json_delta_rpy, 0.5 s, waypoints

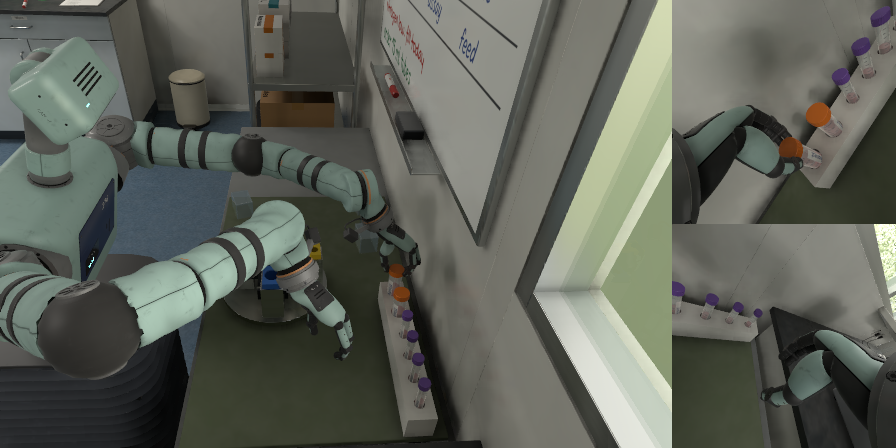R 561 -244 200, 0 0 -100, 70 -71 0, 46, tips 12 10 105, 18 68 105, 4 68 106. L 722 -14 134, 0 0 -100, -97 26 0, 25, tips 13 -20 104, 17 -58 105, 3 -57 105. Base. Camera 520 -719 801, 8 79 -61, 100 -6 4

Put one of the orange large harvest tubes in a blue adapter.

{"right": {"position": {"x": 104.7, "y": -24.7, "z": -21.4}, "rotation": {"roll": -0.2, "pitch": 0.2, "yaw": -8.9}, "grip": 0.40, "thumb": {"thumb_x": 0.1, "thumb_y": 5.9, "thumb_z": 0.0}, "index": {"index_x": 0.0, "index_y": -6.1, "index_z": 0.0}, "middle": {"middle_x": 0.0, "middle_y": -6.2, "middle_z": 0.0}}, "left": {"position": {"x": -35.0, "y": 20.0, "z": 78.9}, "rotation": {"roll": -0.4, "pitch": -0.1, "yaw": -6.7}, "grip": 0.13, "thumb": {"thumb_x": 2.1, "thumb_y": -20.4, "thumb_z": -6.0}, "index": {"index_x": -0.6, "index_y": 14.0, "index_z": -4.0}, "middle": {"middle_x": 0.3, "middle_y": 6.9, "middle_z": -2.1}}, "base": {"forward": 0.1, "left": -0.1, "turn_left": 0.0}}
